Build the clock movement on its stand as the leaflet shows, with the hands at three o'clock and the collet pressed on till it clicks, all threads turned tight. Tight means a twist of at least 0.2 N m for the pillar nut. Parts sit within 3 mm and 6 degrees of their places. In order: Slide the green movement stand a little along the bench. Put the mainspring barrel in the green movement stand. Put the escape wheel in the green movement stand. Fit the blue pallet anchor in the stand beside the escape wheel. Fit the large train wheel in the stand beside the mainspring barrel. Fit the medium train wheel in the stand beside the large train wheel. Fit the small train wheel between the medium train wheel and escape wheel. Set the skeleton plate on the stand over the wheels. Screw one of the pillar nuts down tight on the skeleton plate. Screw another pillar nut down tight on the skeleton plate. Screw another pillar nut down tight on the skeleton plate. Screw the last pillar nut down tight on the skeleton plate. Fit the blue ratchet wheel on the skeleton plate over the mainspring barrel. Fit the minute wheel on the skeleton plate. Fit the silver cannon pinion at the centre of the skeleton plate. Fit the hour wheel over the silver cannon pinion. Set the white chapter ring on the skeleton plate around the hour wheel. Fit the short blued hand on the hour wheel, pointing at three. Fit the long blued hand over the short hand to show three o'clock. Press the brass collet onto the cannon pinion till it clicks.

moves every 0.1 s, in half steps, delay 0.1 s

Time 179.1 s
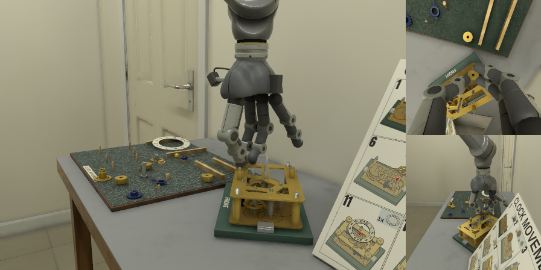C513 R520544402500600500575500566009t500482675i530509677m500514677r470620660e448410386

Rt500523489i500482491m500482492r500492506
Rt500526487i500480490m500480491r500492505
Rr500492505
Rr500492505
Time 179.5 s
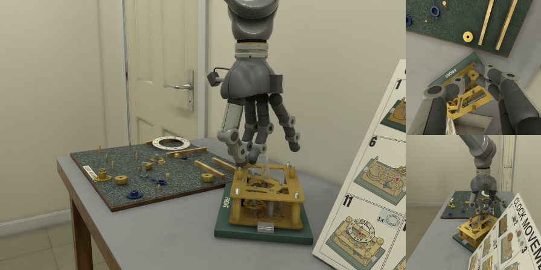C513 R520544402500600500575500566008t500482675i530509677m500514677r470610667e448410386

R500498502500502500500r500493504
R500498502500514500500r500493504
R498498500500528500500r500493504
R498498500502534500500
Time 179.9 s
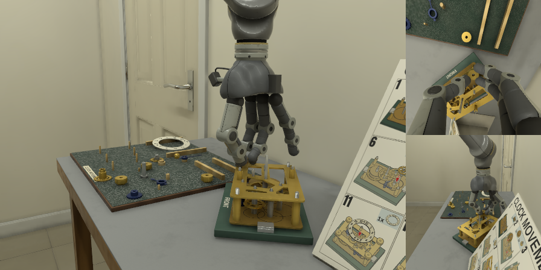C513 R520544402500600499580500560008t500482675i530509677m500514677r470602672e447410387

R498498500502536500500i500482491r500494503e487508516
R496498499500536500500
R496498501500536500500
R496498501500536500500
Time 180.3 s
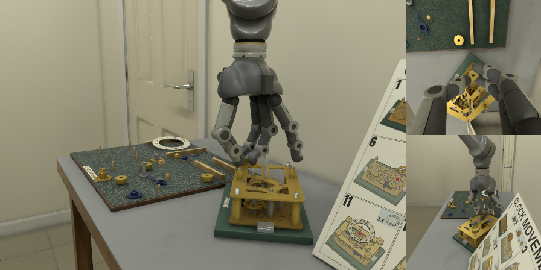C513 R519544402500600500594500535008t500483675i530507677m500514677r470595676e444412390

R498498502500538500500
R498498502502538500500
R498498502502538500500
R498498502500538500500
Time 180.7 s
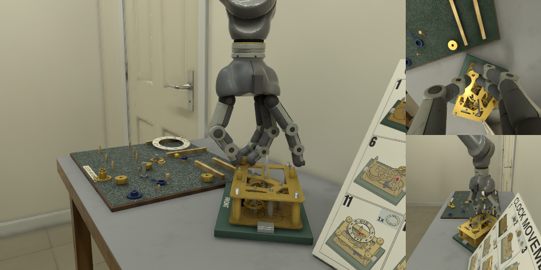C513 R518544401500600500600501509007t500484674i530507677m500514677r470595676e442413392

R498500502500536498500t500523488m500479490
R500500502500528498500
R500500502500520500500
R502500502500518500500
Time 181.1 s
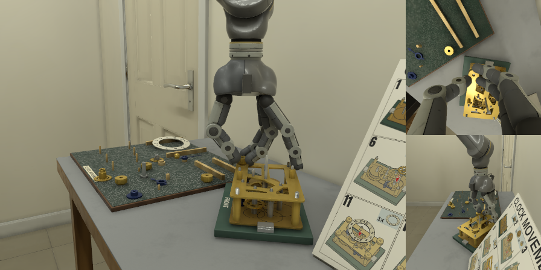C513 R518544401500600500600500491007t500485673i530506677m500515678r470595676e440414394

R502502500500516498500t500521491i500485492m500477489
R500506500502514500500t500518492m500481492
R500508500500512500500
R500508500500510500500
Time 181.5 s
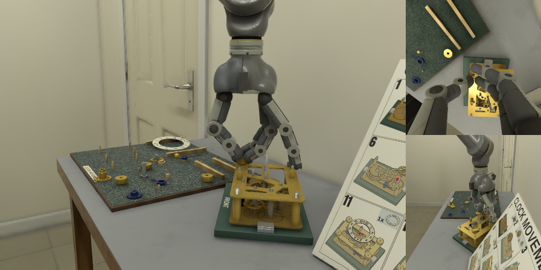C513 R518543402500600500598500482001t500489672i530502674m500513677r470595676e440414395

hold
hold
R502500500500500500500
hold
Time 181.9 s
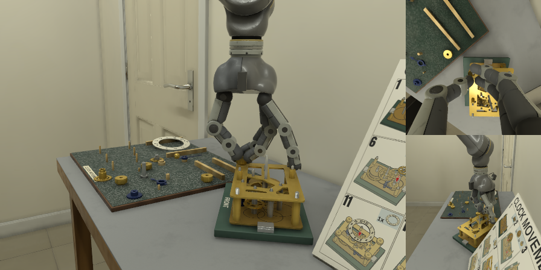C513 R518543402500600500598500479000t500489672i530501674m500513677r470595676e439414395

hold
hold
R500500500500500500500
hold
hold
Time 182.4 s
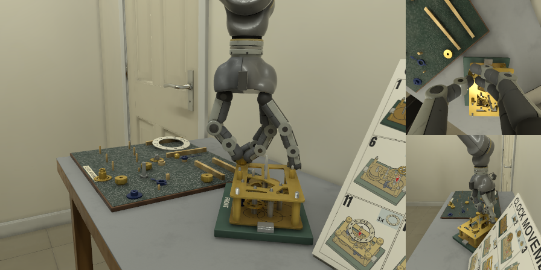C513 R518543402499600500598501480000t500489672i530501674m500513677r470595676e439414395

hold
Rm500482492
Rt500508496i500499498m500491496r500509496
Rt500492501i500515502m500505499r500520489
Rt500482503i500519503m500514501r500527482
Rt500479504i500522504m500515501r500521485
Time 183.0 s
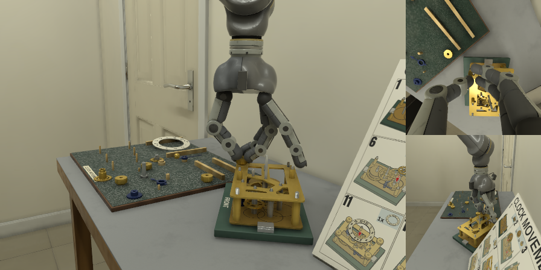C513 R518543402499600500598501480010t500484673i530511676m500517676r470613666e439414395

Rt500481504i500517503m500511502
Rt500492502m500504501
Rt500499500i500505500
R500498500i500501500
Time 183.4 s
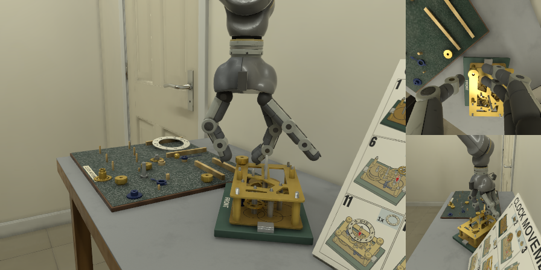C513 R518543402499600500598501480036t500468676i530527678m500528678r470625657e439414395

R500490500500502498500
R494478501500506498500
R474460505500512500500
R453454509500518500500
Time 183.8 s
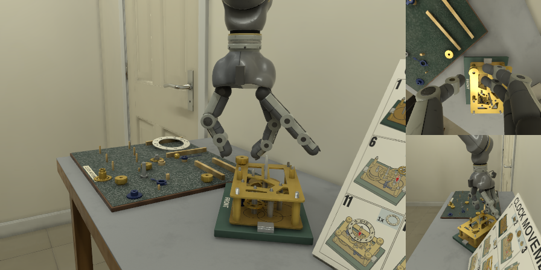C513 R515538402500600500597500475034t500470676i530527678m500528678r470625657e435411394

R434470511500526500500
R420494514500534502500
R415508517500536502500
R413510517498536502500e423498517
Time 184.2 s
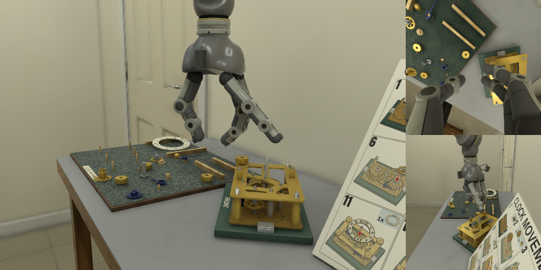C513 R501535405500600500590500456034t500470676i530527678m500528678r470625657e425406395

R411510516498536500500e421502516
R411510516500538500500e422500511
R413510515500538502500e423500507
R413510515500536502500e424504503
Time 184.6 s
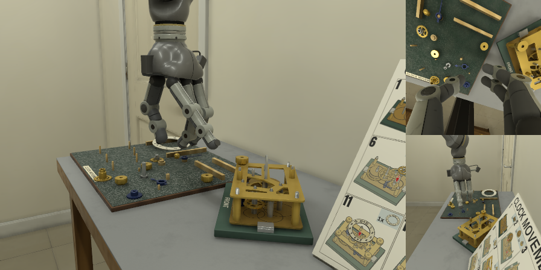C513 R482537408501600500573500432034t500470676i530527678m500528678r470625657e407405398

R413510517500534500500e422504500
R417510516500534500500e425506499
R430516512500530502500e441512500
R447524509500522502500e458518504
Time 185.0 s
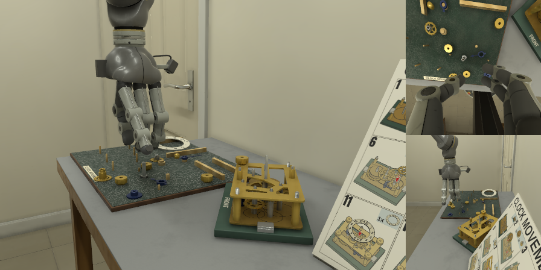C513 R463539412501600500553500415034t500470676i530527678m500528678r470625657e390406398

R470528506500512502500e480518510
R487526501500504500500
R498516500500502500500
hold
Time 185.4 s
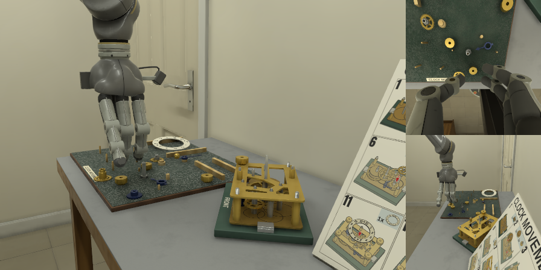C513 R457545413500600500545499411034t500470676i530527678m500528678r470625657e384410399

R500500500
hold
R500500500
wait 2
R500514498t500499500i500501500m500501500
R500530498
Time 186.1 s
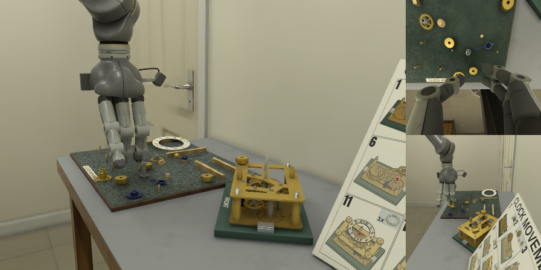C513 R457545413500600500545500411034t500470676i530527678m500528678r470625657e384411400

R502546498
R500552500
R500542500
R500526500502500500500
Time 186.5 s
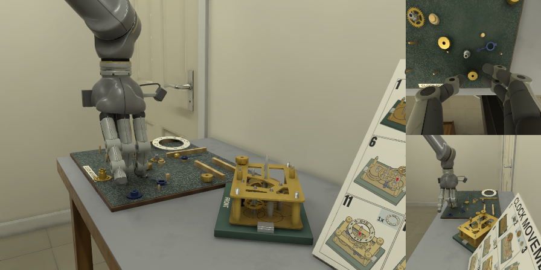C513 R457554412500600499545499411036t500469676i530528678m500528678r470625657e387416404

R500512498
hold
hold
hold
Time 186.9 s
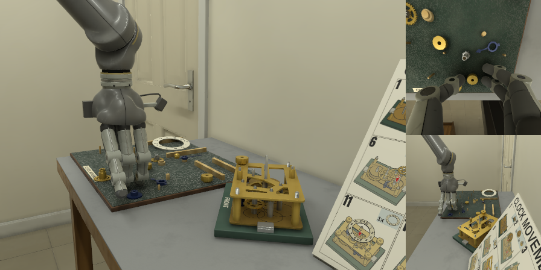C513 R457558412500600500545500411036t500469676i530528678m500528678r470625657e388418405

hold
R500500500t500504500i500496500m500496500
Rt500511500i500489500m500489500
Rt500503499i500498499m500497499r500499501
Rt500506499i500495499m500495499r500496504
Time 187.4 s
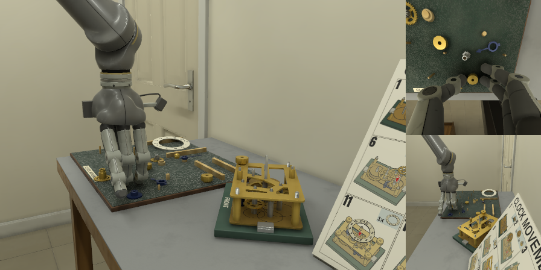C513 R457558412500600500545500411024t500474676i530522678m500522678r470625657e388418405

Rt500508498i500494498m500494498r500492507
Rr500491507
R500498500r500492507
R500490500m500493498r500492506
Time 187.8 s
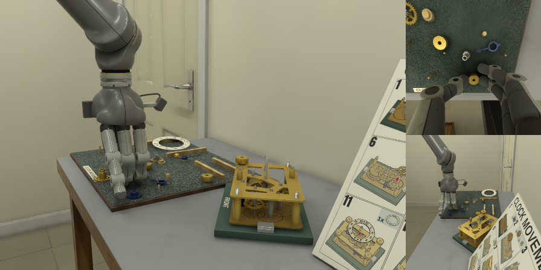C513 R457558412500600500545500411020t500478675i530517676m500522678r470616664e388418405

R500478500i500498500m500492498r500492505
R500458500r500492505
R500446498r500493504e480468478
R500452498m500491498r500493504
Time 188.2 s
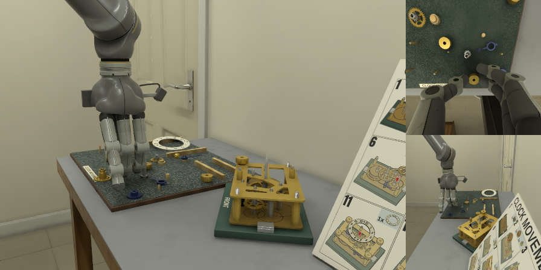C513 R457551413500600500545500411020t500478675i530515676m500522678r470607670e387415403

R500466500t500506499r500493504
R500482500
R500494500t500506498i500499500m500491497r500496502
hold
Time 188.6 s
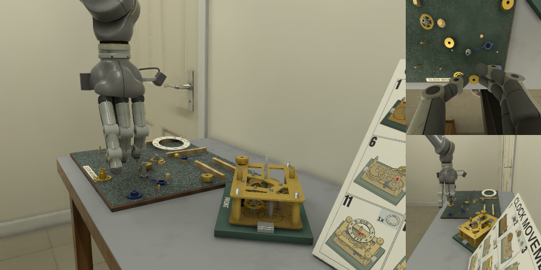C513 R457545412500600500545500411020t500478676i530514676m500522679r470599675e384410399

hold
R513496499500496500500t500506498i500499500m500490497r500498501
R527492495500494500500
R553486492500490500500
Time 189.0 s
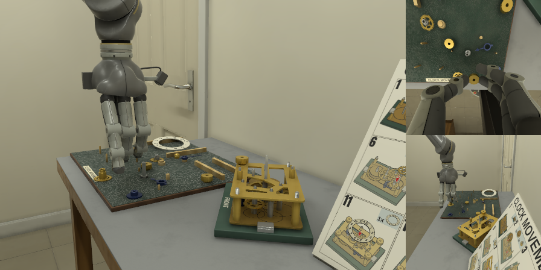C513 R459544412500600500547500412020t500479675i530513676m500522679r470598675e385410399

R576480489500484500500
R593476486500480500500
R599474484500480500500
R601474484500478500500
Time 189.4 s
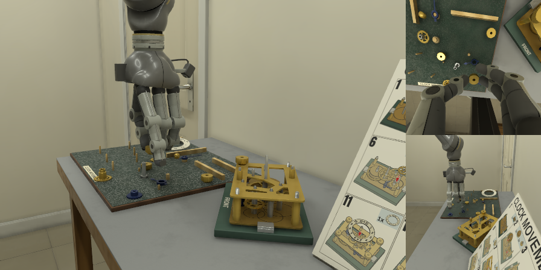C513 R476540410500600500557500418020t500479675i530513676m500522679r470597676e398408400

R601472486500478500500e576506497
R601472486500478500500
R601474484500478498500
R603474485500480498500
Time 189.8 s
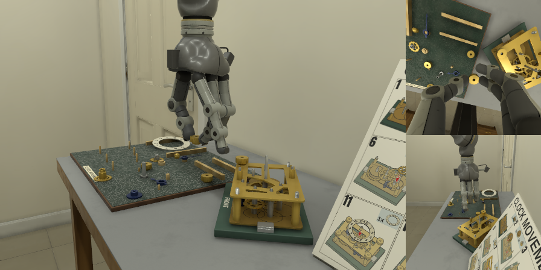C513 R499534407499600500571500429020t500479675i530513676m500522679r470597676e415409399

R601472484500480500500
R601472486500478500500
R599474486500478498500
R591482486500480498500e568526486
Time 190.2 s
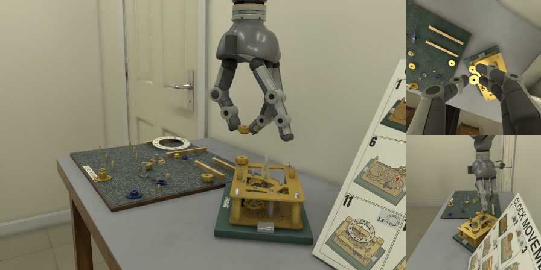C513 R524527403499600499582500443020t500479675i530513676m500522679r470597676e437412395

R580492488500484500500
R565518491500488500500
R546544493500490498500
R525548497
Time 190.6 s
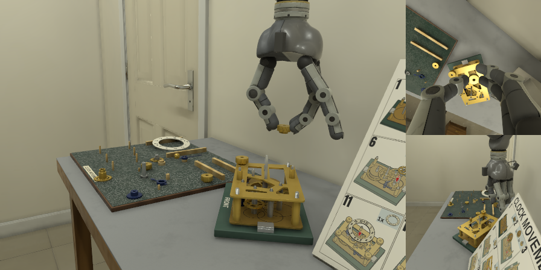C513 R539531401499600499588500453020t500479675i530513676m500522679r470597676e450421393

R508534500
R500516502502500498500
hold
hold
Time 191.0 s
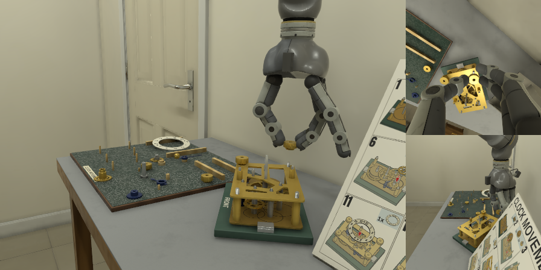C513 R540536401499600499588500453020t500479675i530513676m500522679r470597676e452423393

hold
hold
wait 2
R498506500498500502500
R498514500
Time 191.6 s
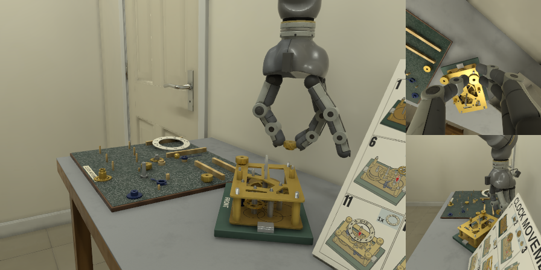C513 R540536401500600499588500453020t500479675i530513676m500522679r470597676e452423393

R498522500
R498524498
R498522498
R500516500
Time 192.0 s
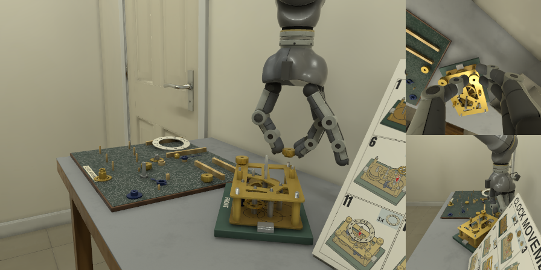C513 R539540401499600498588500453020t500479675i530513676m500522679r470597676e453425394

R500512500
R500510500
R500506500
hold
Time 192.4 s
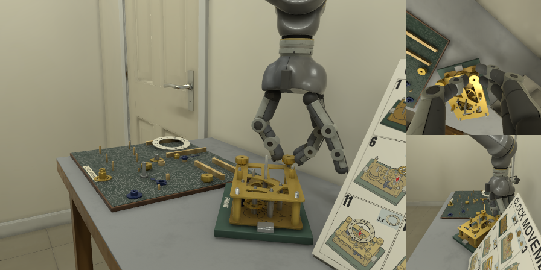C513 R539543401499600498588500453020t500479675i530513676m500522679r470597676e453427394

Rm500489496r500499500
hold
hold
Rr500499500
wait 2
R500502500t500503499m500495498
R503502496t500501500m500499500r500501500
R514504491t500498500i500502500m500501500
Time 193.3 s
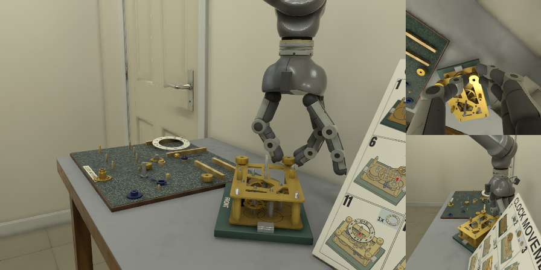C513 R539543401499600498588500453020t500478676i530513676m500522678r470595676e453427394

R525504489502500498500t500497500i500503500m500503500
R535504501503500496500t500498499i500504500m500504500
R531504519m500503500
R494502529t500507498i500502500m500501500e487510516
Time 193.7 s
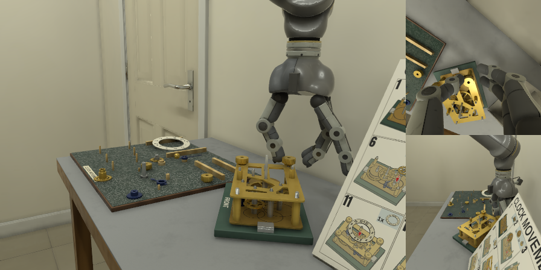C513 R544544402500600500588500453033t500467677i530516676m500524678r470596676e456429393

R455500530t500508498
R454496507t500504499i500504500r500506497
R473498474t500501500i500505501r500517491
R478504459500500502500m500495498r500516490
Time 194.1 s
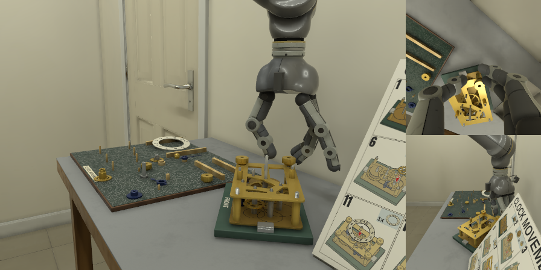C513 R538544405501600500588499453033t500475675i530519676m500532680r470599675e451428396

R476502460m500491498r500511493
R509500465m500490498r500502498
R546500465m500491498r500499500
R547502489m500497499r500499500
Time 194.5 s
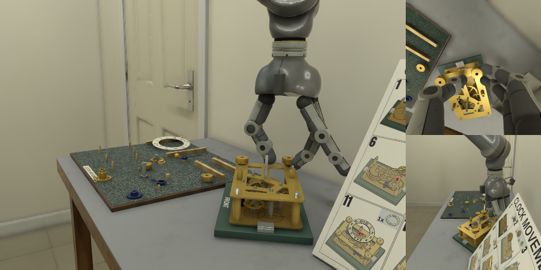C513 R538544397500600500588500453026t500474675i530524678m500524678r470608670e451424394

R526500524t500499500i500500501m500501500r500511492
R523498546t500503500m500503501
R529502547t500507499r500512491
R497502536t500509498i500500499r500506495
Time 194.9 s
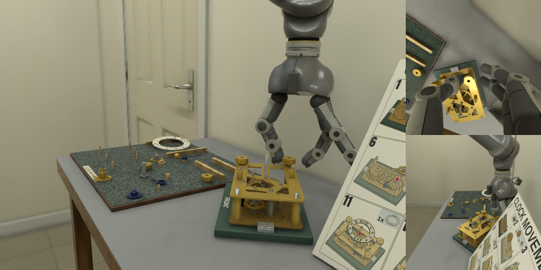C513 R544544403500600499589500454032t500469677i530523678m500524678r470615665e457430393

R456500528t500509498i500500499r500502498e460488524
R452496506t500504499r500502499
R472500476t500499500i500501500r500503497
R478504459m500494498r500505496
